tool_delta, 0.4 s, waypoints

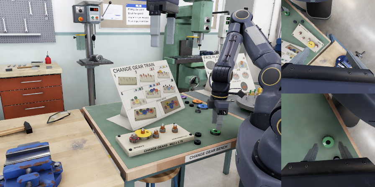R 340 403 878, 1 100 0, -4 0 -100, 60. L 61 32 601, 0 100 0, -42 0 -91, 110. Base. Camera 449, 0 29 96, 100 -1 0

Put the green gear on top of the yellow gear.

R500500532501500500488 L499500500500500500500 B500500500
